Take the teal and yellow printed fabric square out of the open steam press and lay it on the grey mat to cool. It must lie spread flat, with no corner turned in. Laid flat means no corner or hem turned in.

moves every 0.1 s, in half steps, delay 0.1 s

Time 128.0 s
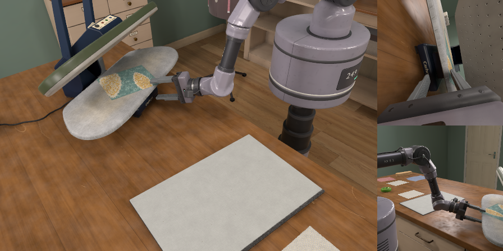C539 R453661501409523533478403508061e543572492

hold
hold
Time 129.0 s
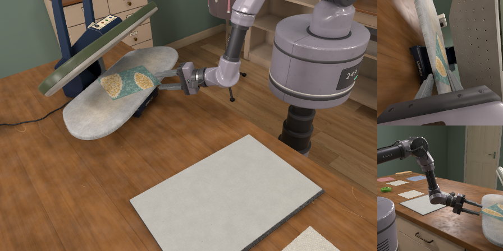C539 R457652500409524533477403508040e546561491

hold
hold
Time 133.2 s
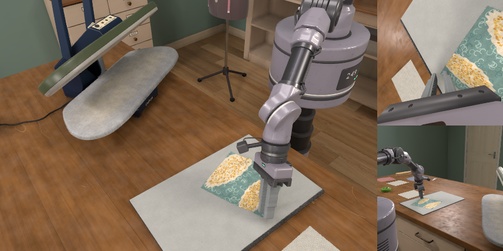C539 R536674366491591459475537589020e577576455

R502482495497500499503
R502462490493500499513
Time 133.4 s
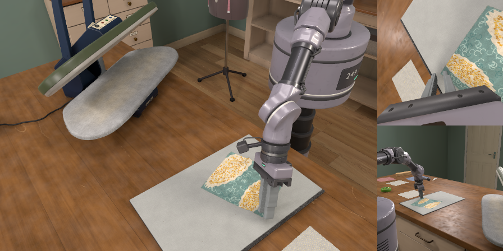C539 R536674366491591459475538589020e577576455

R507446495493500499500
R513436505495500498522
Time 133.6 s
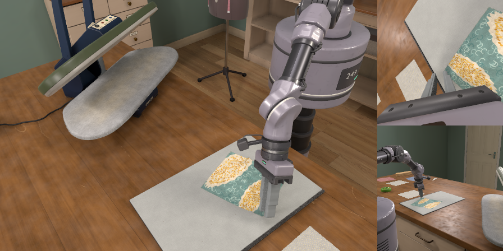C539 R536670365491590457476540588020e577572456

R520430516
R524428527497500499514
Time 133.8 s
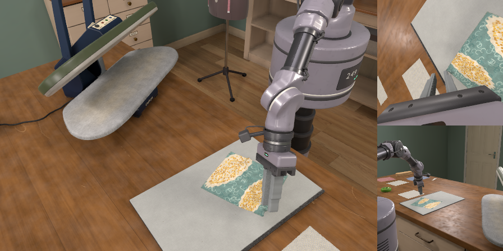C539 R537663365491589455476542587034e578564457

R526430537
R527434543502498499507
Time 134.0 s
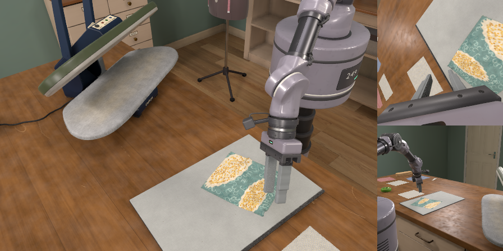C539 R540655368491588453476543587048e580554459

R526440552
R524448553
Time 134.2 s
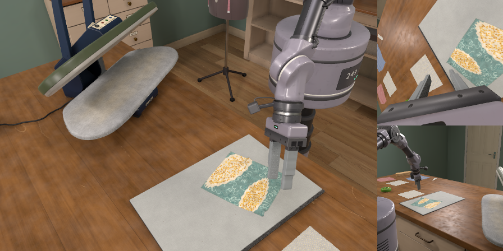C539 R543647373491588453476544587055e582544463

R517470534
hold
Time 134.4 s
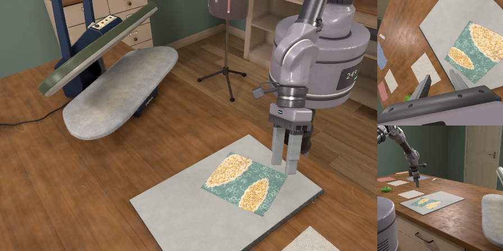C539 R545643377491588453475544587055e584535467

R500502500
hold
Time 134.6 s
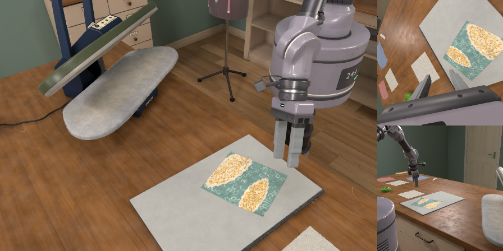C539 R546640380492588454476543587055e584534468

hold
hold
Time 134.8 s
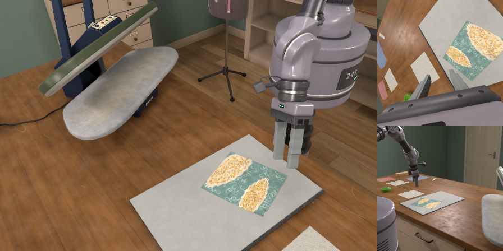C539 R546640380492588454475543587055e584534468

hold
hold
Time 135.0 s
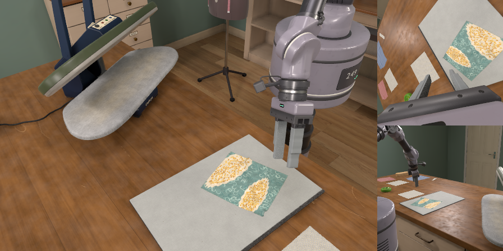C539 R546640380492588454475543587055e584534468

hold
hold
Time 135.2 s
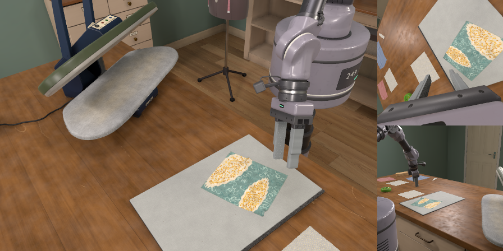C539 R546640380492589454475543587055e584534468

hold
hold
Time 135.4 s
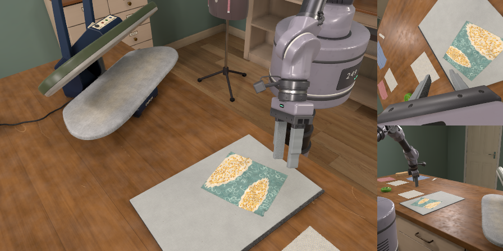C539 R546640380492589454475543587055e584534468

hold
hold
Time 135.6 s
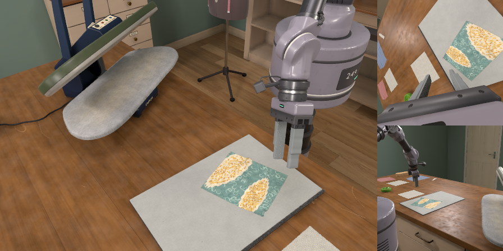C539 R546640380492589454475543587055e584534468

hold
hold
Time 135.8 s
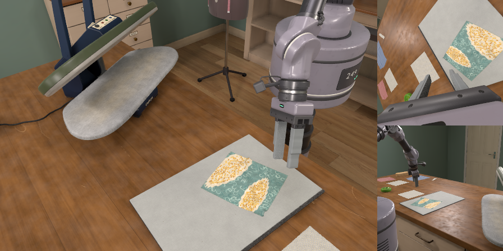C539 R546640380492589454475543587055e584534468

done
